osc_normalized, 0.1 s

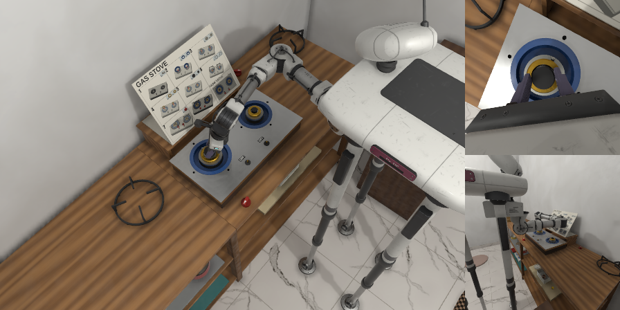R 588 367 934, 28 26 -92, 71 -71 1, 45. Base. Camera -152 835 2263, 42 -33 -85, -69 -72 -6

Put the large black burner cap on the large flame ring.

[0.000, 0.002, -0.013, 0.000, 0.000, 0.000, 0.36, 0.000, 0.000, 0.000]
